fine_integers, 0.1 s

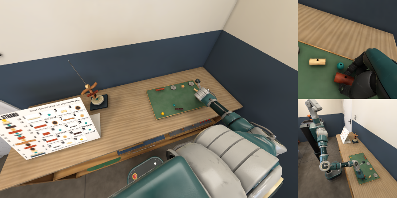R 354 -627 24, 37 -9 -93, -25 -97 0, 7, tips 15 31 125, 15 63 126, 7 44 70, -10 40 61, -21 39 55. Base. Head -28 55. Camera 115 -39 687, 51 -26 -82, -46 -89 0
35363,-62695,2442,30149,-3858,5951,738,1496,3111,12462,1509,6316,12588,652,4382,6957,-1001,3963,6120,-2104,3950,5503,0,0,0,-4814,9553

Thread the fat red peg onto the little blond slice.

35433,-62578,4247,30150,-3858,5951,0,1511,3909,12278,1606,5547,12398,652,4382,6657,-1001,4063,5920,-2104,4050,5303,-7,-8,0,-4804,9551
